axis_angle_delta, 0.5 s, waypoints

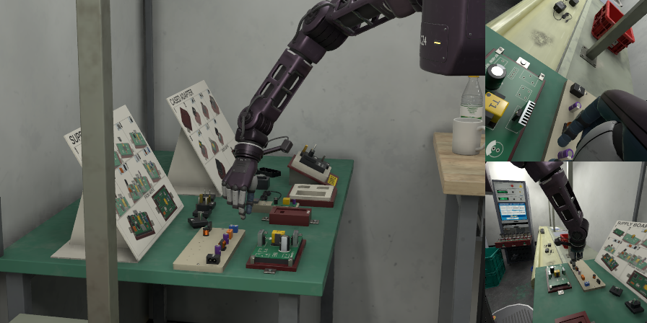R 370 -387 81, -6 -10 -99, 55 83 -12, 7, tips 13 25 104, 13 53 106, 5 36 62, -8 34 55, -18 33 50. Base. Camera 642 1290 579, -15 -96 -22, -99 15 1

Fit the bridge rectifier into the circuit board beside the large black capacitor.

position: 4.3 -5.8 -0.4; rotation: 0.03 -0.05 -1.00 47.8; gripper: 0.7; thumb: 0.0 0.0 0.0; index: 0.0 0.0 0.0; middle: 0.0 0.0 0.0; little: -0.1 0.0 0.0
